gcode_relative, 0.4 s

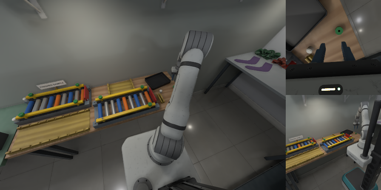R 549 -341 120, 0 0 -100, -40 -92 0, 41. Base. Camera -5 129 740, 59 -17 -79, -28 -96 0

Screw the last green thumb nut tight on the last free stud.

G91 G1 X-0.4 Y-18.6 Z-56.1 A0.0 B-0.3 C2.4 S40.5
